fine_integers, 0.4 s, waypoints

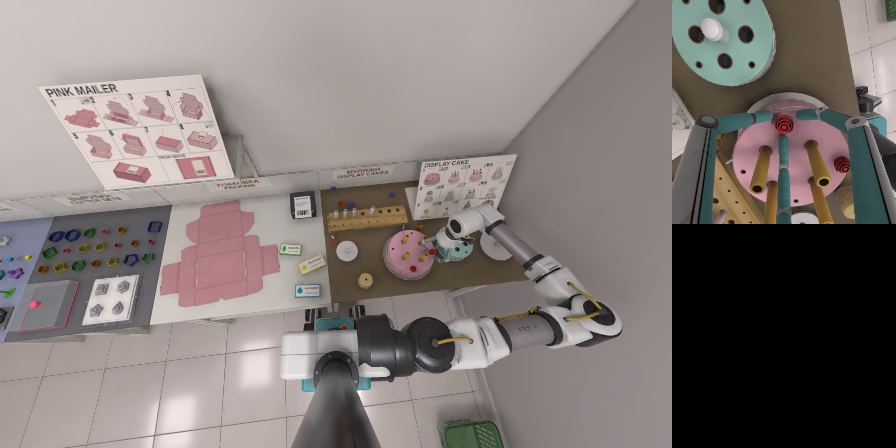R 372 -432 99, 0 0 -100, -71 71 0, 37, tips 0 -25 200, 22 13 200, -22 12 199. Base. Camera 46 -13 1111, 42 -1 -91, -3 -100 -1
37210,-43234,9885,11983,-29012,-27,3738,0,-2471,19960,2198,1293,19964,-2176,1242,19939,0,0,0

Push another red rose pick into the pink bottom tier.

37965,-42208,15949,12238,-28912,-37,3702,0,-2436,19968,2125,1302,19933,-2222,1293,19932,1,8,1
